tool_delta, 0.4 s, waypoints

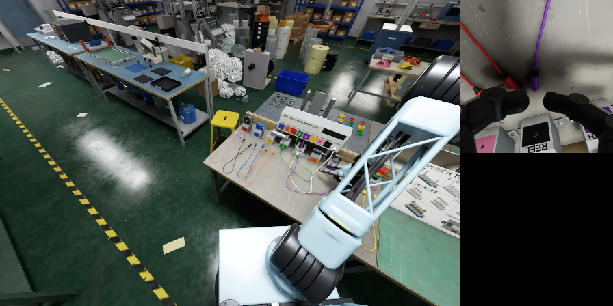R 683 834 471, 16 98 16, -52 -5 85, 14, tips 0 -20 158, 30 124 157, 0 18 160, -30 125 157. Base. Camera 901, 0 76 65, 100 0 0

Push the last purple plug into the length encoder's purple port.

R511498546501500502500t500500500i500500500m500501501r500500500 B500500500
